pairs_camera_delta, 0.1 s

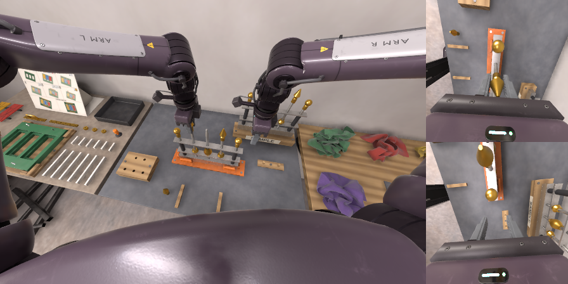R 156 -22 539, 0 55 83, 20 -82 54, 43. L -87 -59 560, 0 52 85, 20 -84 51, 26. Base. Camera 1579, 0 -55 -84

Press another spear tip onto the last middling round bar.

R: position x=+0 y=+0 z=-1 rotation rx=+0.1 ry=+0.0 rz=+0.0 | L: position x=+0 y=+8 z=+9 rotation rx=-0.5 ry=-0.1 rz=+0.1 grip=-26 | base forward=+0 left=+0 turn_left=+0.0
